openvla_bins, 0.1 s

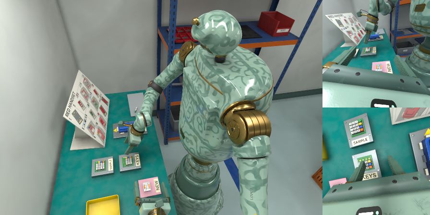R -181 208 1057, -47 72 51, -18 -64 75, 64. L -48 326 837, -24 -53 81, 91 17 38, 110. Base. Camera 1748, 2 -74 -67

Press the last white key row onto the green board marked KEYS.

129 113 140 126 133 128 149 128 128 128 128 128 128 255 128 128 128
